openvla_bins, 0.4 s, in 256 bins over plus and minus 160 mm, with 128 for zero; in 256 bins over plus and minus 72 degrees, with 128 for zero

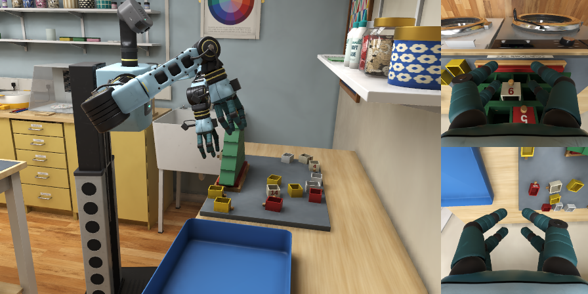R 44 -59 990, 38 91 17, 24 -28 93, 22, tips 18 -19 131, 19 20 131, -19 19 131, -19 -19 131. L -37 17 1351, 21 95 24, 21 -28 93, 51, tips 19 33 131, 19 -34 131, -19 -33 131, -19 33 131. Base. Camera 1417, 2 -95 -30

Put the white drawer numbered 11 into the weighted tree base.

128 128 128 128 128 128 51 128 128 128 128 128 128 128 128 128 128 128 128 139 132 142 128 128 126 115 128 128 128 128 128 128 128 128 128 128 128 128 128 128 128
